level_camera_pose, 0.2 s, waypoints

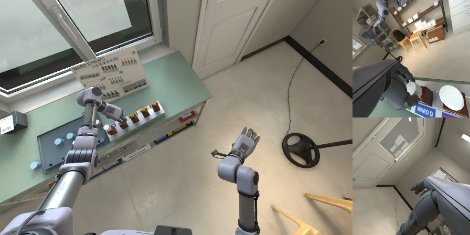R 326 671 143, 42 85 33, 49 -52 70, 96, tips 15 -12 123, 26 105 124, 5 106 125, -16 106 122, -40 102 103. L -354 786 283, 0 100 0, -94 0 34, 30, tips 14 -24 124, 22 -69 125, 5 -69 126, -12 -43 56, -28 -40 51. Base. Camera 916, 0 93 36, 100 0 0
R581668286542585533549448570096t500500500i500500500m500500500r500500500l500500500 L412696321500600500406500534030t500500500i500500500m500500500r500500500l500500500 B500500500

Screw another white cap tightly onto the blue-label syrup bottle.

L412696320500600500400500503034t501503500i500497500m500497500
